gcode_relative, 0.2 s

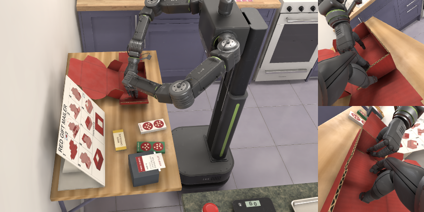R 489 9 20, 0 0 -100, 35 94 0, 60, tips 13 6 105, 18 77 105, 4 82 105, -10 81 102, -23 81 89. L 478 111 30, -14 7 -99, -6 100 8, 0, tips 12 -31 104, 18 -42 105, 2 -43 106, -10 -39 101, -23 -40 92. Base. Camera 565 1305 1200, -12 -68 -72, -99 12 5

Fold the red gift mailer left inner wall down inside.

T1 G91 G1 X6.7 Y-19.5 Z37.0 A0.0 B0.0 C2.8 S45.6
T1 M100 (thumb) -0.2 2.5 0.2
T1 M100 (index) 0.0 -8.2 -0.3
T1 M100 (middle) -0.1 -6.5 0.0
T1 M100 (ring) 0.0 -8.4 0.0
T1 M100 (little) 0.0 -5.4 1.2
